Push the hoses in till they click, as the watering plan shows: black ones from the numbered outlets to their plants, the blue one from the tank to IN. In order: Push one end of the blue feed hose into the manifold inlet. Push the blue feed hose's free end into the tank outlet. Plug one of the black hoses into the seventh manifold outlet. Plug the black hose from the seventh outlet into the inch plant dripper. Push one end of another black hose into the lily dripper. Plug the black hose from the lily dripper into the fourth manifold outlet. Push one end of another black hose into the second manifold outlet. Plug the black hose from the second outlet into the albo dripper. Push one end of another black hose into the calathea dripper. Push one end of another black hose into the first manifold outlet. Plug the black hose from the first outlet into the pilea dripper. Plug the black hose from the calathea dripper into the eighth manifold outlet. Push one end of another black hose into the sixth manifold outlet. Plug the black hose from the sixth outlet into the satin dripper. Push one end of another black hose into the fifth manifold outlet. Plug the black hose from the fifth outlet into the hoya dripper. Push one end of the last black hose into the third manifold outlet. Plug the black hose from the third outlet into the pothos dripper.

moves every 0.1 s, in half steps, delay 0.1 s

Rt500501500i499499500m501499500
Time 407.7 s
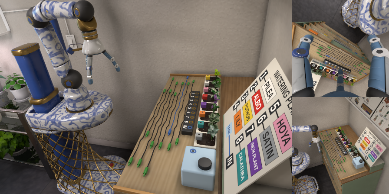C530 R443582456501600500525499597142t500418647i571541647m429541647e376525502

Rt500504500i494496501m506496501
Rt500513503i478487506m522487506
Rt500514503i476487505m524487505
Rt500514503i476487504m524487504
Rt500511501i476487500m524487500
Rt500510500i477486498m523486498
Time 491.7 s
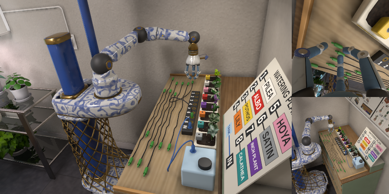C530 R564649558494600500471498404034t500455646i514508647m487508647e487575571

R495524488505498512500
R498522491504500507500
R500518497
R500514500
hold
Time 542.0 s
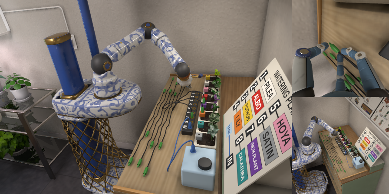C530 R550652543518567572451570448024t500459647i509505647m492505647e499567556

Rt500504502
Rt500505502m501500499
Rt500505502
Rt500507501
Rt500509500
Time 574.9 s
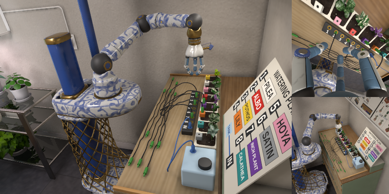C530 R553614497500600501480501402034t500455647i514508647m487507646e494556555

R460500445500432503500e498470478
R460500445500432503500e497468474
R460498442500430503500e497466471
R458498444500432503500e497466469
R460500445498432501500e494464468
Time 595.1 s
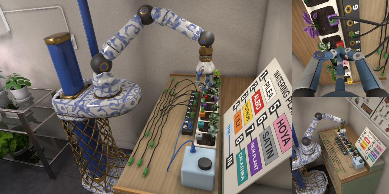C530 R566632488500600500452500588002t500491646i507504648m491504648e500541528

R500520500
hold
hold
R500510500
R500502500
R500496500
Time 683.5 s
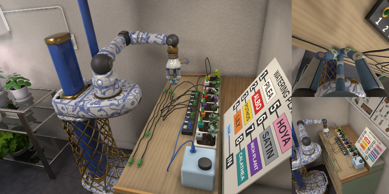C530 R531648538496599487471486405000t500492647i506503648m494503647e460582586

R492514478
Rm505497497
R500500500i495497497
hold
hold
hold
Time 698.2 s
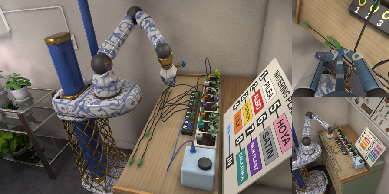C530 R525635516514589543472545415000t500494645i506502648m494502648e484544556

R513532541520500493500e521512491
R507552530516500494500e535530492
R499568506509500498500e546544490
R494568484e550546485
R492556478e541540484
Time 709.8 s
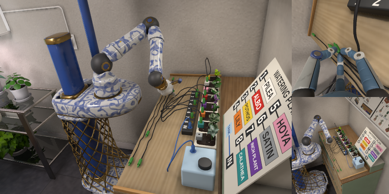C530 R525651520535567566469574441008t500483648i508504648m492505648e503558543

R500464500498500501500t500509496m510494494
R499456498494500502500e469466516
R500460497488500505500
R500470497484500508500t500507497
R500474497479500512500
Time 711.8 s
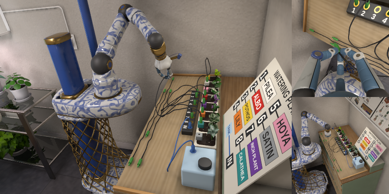C530 R520621517520591537456542420005t500485647i507504648m493505648e470540563

R444430458487508516500e475494505
R443470435481512521500e510506499
R487490412479514525500
R540498401479514525500
R568502397480514522500
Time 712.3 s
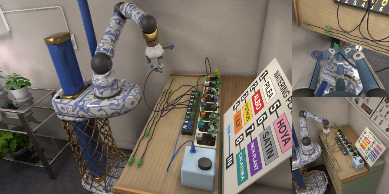C530 R509606503509597523444524421005t500485647i507504648m493505648e469538562

R572500396477514519500e598532442
R569498396476514518500e595542442
R571500394477514516500e590546436
R570506397476514515500e581548432
R569514398476512515500e575554430
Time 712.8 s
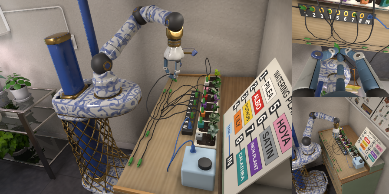C530 R527606475492600505432498426004t500485647i507504648m493505648e494545546

R562540409479510512500e566562435
R556570417479510509500e558572444
R545590432482508507500e547574456
R530598446485506504500e537570466
R506596466491504502500e522558489
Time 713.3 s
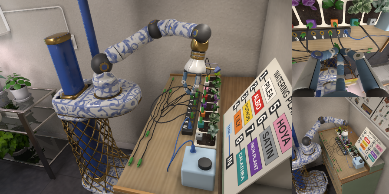C530 R542619451479597488427477436004t500485647i507504648m493505648e511562529

R485582489e509542511
R477562501
R476544502
R486524502
hold
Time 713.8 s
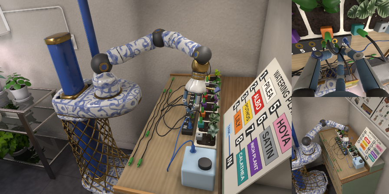C530 R539638447478596485426473438004t500485647i507504648m493505648e514573530

hold
hold
hold
hold
hold
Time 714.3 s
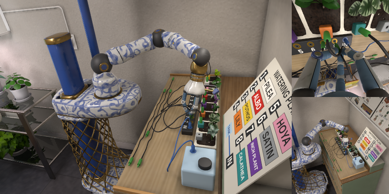C530 R539639447478596485426473438004t500485647i507504648m493505648e514573530

hold
hold
hold
hold
hold
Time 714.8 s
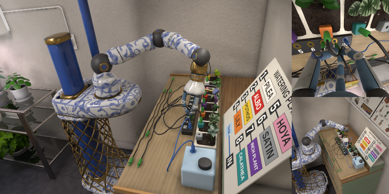C530 R539639447478596485426473438004t500485647i507504648m493505648e514573530

hold
R503506500
R506512501
R503512500
R499510498
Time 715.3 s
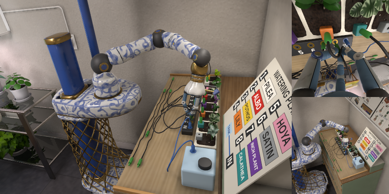C530 R539640447478596485426473438004t500485647i507504648m493505648e514574530

R494508499
R496508501
R497506503
R498506501
R499504498
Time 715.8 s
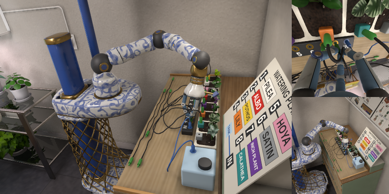C530 R539643448478596485426474438004t500485647i507504647m493505647e514574530

hold
hold
hold
hold
R501500502508500488500
R503502500516500476500
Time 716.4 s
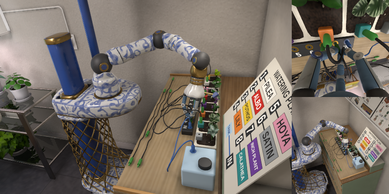C530 R539643447478596485426473438004t500485647i507504647m493505647e515575530

R502502499520500471500
R503504500518500472500e496464477
R503508500512500483500
R501512502505500493500
R503516503
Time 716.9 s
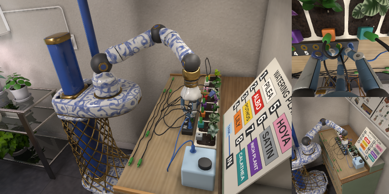C530 R540644448499600499423499436003t500487647i506504647m494505647e514566525

R503522503
R503524503
R504524502
R505524503
R505524503
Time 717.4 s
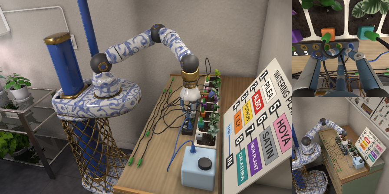C530 R539644448501600499423500436003t500488646i506505647m493506647e514565525

hold
hold
R509522505
R515522508
hold
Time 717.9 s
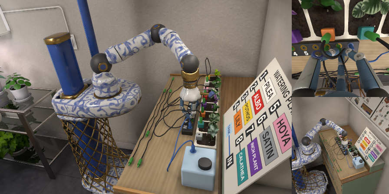C530 R540644448501600499423500436004t500488645i505506646m493507647e514565525

R509524505
hold
hold
R503524500
R500524500
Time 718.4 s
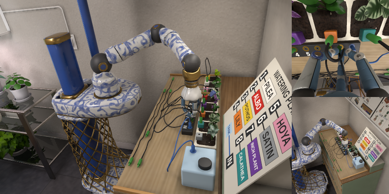C530 R541644449500600499423500436003t500487646i505505646m493506647e514566525

hold
hold
hold
R501524502
R499524498
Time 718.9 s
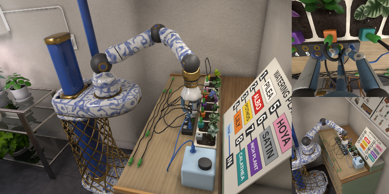C530 R541644448501600499423500436004t500487646i505505646m493506647e514565525

hold
R503526500
hold
Rt500506498i492492496m510491495
R507524502t500507498i491492495m511490494
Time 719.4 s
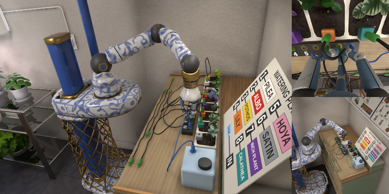C530 R540644448501600499423500436004t500487646i505506646m493507647e514565525

Rt500508497i490491494m512490493
R507524505i490490493m514489491
R506524508t500509496i489489493m515488491
R504524507t500510496i488489492m516487490
R501524504t500511495i487488491m517487489
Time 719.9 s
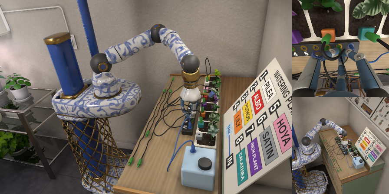C530 R540644448500600499423500436004t500488646i504507646m493508647e514565525

R503524500i486488490m518486488
R504522499t500512494i485487489m519485487
R507522499i484486488m520485486
R510522499t500513493i483485487m521484485
R510522502
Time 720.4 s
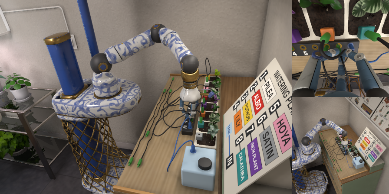C530 R539645448500600499423500436004t500489645i504507646m493508648e514565525

R507522505t500514492i481484485m523483483
Rt500515492m523482482
Rt500516491i480483483m524481481
Ri479483483m525481480
Rt500517490i478482482m526480479
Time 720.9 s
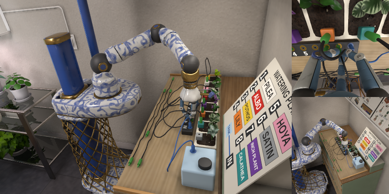C530 R539645448500600499423499436004t500489645i503507646m493509647e514565525

R508522504t500518490i477482481m527480478
R514522507t500519489i476481480m528479477
R517522512e504518505
R516522510e504518505
Rt500517491i478482482m526480479
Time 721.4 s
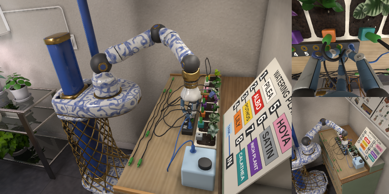C530 R540644448500600499423499436003t500489645i503507645m493509647e514566525

Rt500514493i483485487m522483484
Rt500510495i487489491m517487489
Rt500506497i492492495m512490493
Rt500505498i495494497m509492495
R504526502
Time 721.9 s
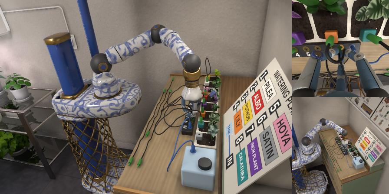C530 R541644449500600499423499436003t500487646i504505645m493507647e514566526

hold
R501524502
R501524502
Rt500508497i493494497m511491494
Rt500509496i492493496m513491493
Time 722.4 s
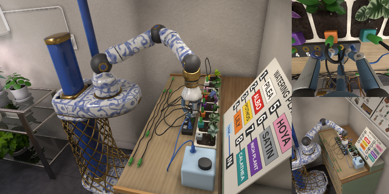C530 R541644449501600499423500436004t500485647i504505645m492507647e514566526

R504518502t500510495i491492495m514490492
R504508502
R503500503t500512495i489491494m516489491
R501494502t500510496i492493495m513491492
R501494502t500507497i494495497m510493494
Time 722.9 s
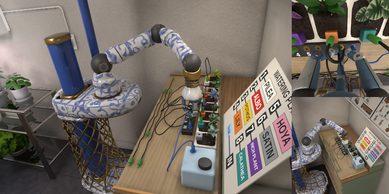C530 R541644449500600499423500436002t500486646i504503645m493506648e513566526

hold
R500500500
hold
R500500500
hold
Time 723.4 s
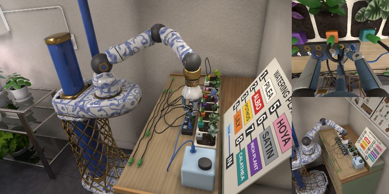C530 R541643449500600499423500436000t500488646i504501645m493505648e513565526

hold
hold
hold
hold
hold
R500492500
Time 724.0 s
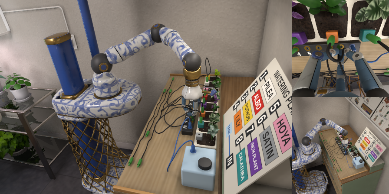C530 R541643449500600499423499436000t500488646i504501645m493505648e513565526

R500484500
R500488500
R500496500
hold
hold
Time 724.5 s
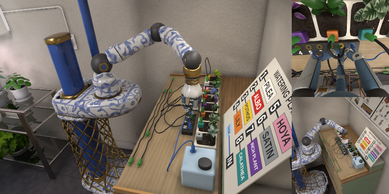C530 R541641449500600499423499436000t500488646i504501645m493505648e513564526

R491500495
R482500491
R485498494
hold
hold
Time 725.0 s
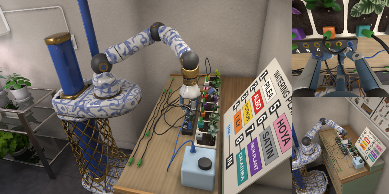C530 R539641448500600499423500436000t500488646i504501645m493505648e513563525

hold
hold
hold
hold
R502504496
R503508495
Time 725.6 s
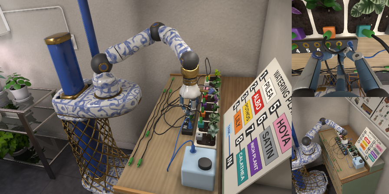C530 R539641448500600499423499436000t500488646i504501645m493505648e513563525

R500508497e505510496
R498508501e504512502
R497508503
R496508501
R496508501
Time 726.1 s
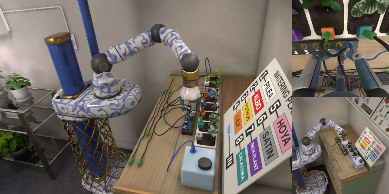C530 R539643448500600499423499436000t500488646i504500645m493505648e513565525

R498506501
hold
R500504500
hold
hold
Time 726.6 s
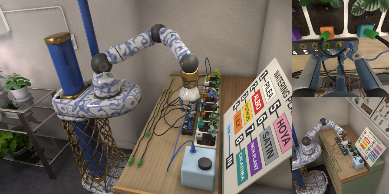C530 R538644448500600499423500436000t500488646i504500645m493505647e513565525

R500506500
R502508499
R502508499
hold
Rm509493495
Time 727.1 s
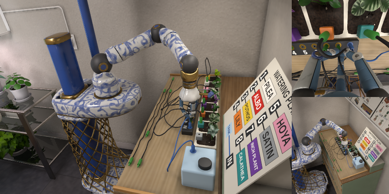C530 R539644448500600499423500436000t500489645i503501645m493506647e513565525

R501506502
hold
R503506500
R506508501501500502500
R508508501
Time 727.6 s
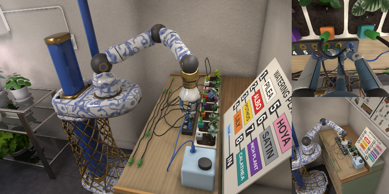C530 R539644448500600499423500436000t500489645i503500645m494506647e513565525

R511508501503500500500
R508508501
R504512499
R503514500
R503518500
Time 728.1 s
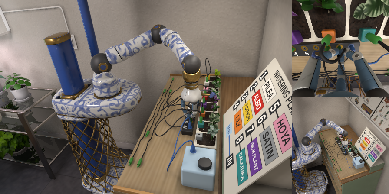C530 R540645448500600501423500436000t500488645i503500645m494507648e514566524

R503520500
R501520502
R501520502
hold
hold
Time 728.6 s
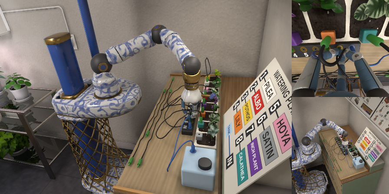C530 R541647448500600501423500436000t500489645i502499644m497507646e514566524

Rt500505498m506492495
Rt500506498i494499497m507491494
Rt500498501i503504502m501494500
Rm502493500
hold
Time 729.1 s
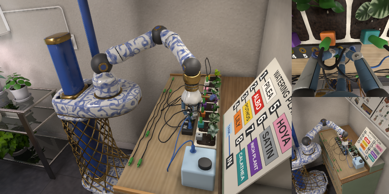C530 R541648448500600501423500436001t500487647i504499645m497508647e514567524

Rt500505498i496501499m504491496
Rt500514494i485496492m514486488
Rt500501500i498503502m502493499
Ri497502502m502493499
Rt500508497i492499496m509489493
